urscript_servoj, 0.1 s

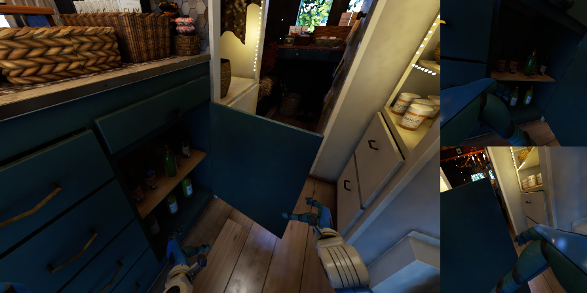R joints -13 17 -10 134 -10 -58 95, 512 -216 591, 69 49 -53, 58 -82 0, 96, tips 15 -12 123, 21 106 124, 4 106 125. L joints -14 25 -45 127 -50 -72 137, 425 132 491, 74 -34 -58, -42 -91 0, 96, tips 15 10 124, 21 -103 125, 4 -103 125. Torso joints 287. Base. Head 6 36. Camera 139 7 1094, 81 8 -58, 10 -99 0
servoj([-0.2202, 0.3015, -0.1799, 2.3358, -0.1731, -1.0053, 1.6664]) # right
rq_move(0) # right
set_thumb([0.015, -0.012, 0.123]) # right
set_index([0.021, 0.106, 0.124]) # right
set_middle([0.004, 0.106, 0.125]) # right
servoj([-0.2484, 0.4405, -0.7894, 2.2093, -0.8745, -1.2591, 2.3932]) # left
rq_move(0) # left
set_thumb([0.015, 0.010, 0.124]) # left
set_index([0.021, -0.103, 0.125]) # left
set_middle([0.004, -0.103, 0.125]) # left
set_torso([0.287])
set_base([0.000, 0.000, 0.0000])
set_head([0.1009, 0.6202])

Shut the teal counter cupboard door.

servoj([-0.2210, 0.3030, -0.1771, 2.3340, -0.1698, -1.0023, 1.6674]) # right
servoj([-0.2468, 0.4379, -0.7913, 2.2081, -0.8768, -1.2609, 2.3914]) # left
set_thumb([0.016, 0.011, 0.123]) # left
set_middle([0.005, -0.103, 0.125]) # left
set_base([-0.046, 0.024, 0.0280])
